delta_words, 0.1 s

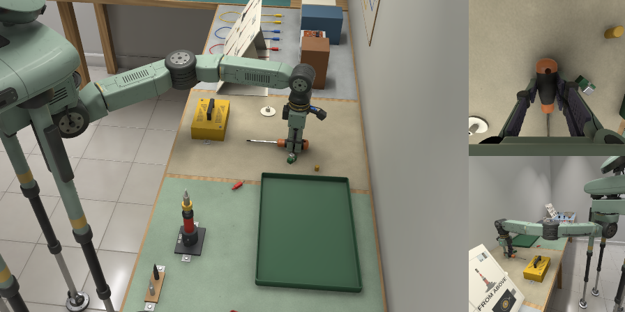R 198 1018 1181, 0 100 0, -21 0 -98, 32. Base. Camera 1038, 0 67 74, 100 0 0

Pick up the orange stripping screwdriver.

R right 0 tipaway 0 close 32 B500500500
